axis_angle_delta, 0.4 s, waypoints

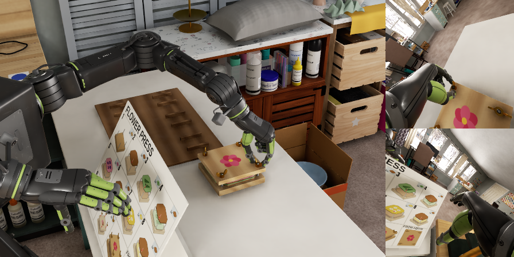R 450 -117 267, 36 21 -91, 78 46 42, 96, tips 15 -12 123, 21 106 124, 4 107 125, -13 107 122, -28 105 102. L 571 407 69, 0 0 -100, -99 -17 0, 5, tips 15 -33 124, 21 -62 125, 7 -44 74, -10 -40 66, -21 -39 59. Base. Camera 918 -630 870, -39 75 -54, 90 44 -4

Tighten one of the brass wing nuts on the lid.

right position: 0.1 0.0 0.0; thumb: -0.1 0.0 0.0; index: 0.0 0.0 0.0; middle: 0.0 0.0 0.0; ring: 0.0 0.0 0.0; little: -0.1 0.0 0.0
left position: 0.0 -0.2 1.5; rotation: 0.01 0.00 1.00 27.6; gripper: 1.1; thumb: 0.0 0.5 0.1; index: -0.6 -0.3 0.1; middle: 0.0 0.0 0.0; ring: 0.0 0.0 0.0; little: 0.0 0.0 0.1
base: 0.0 0.0 0.0
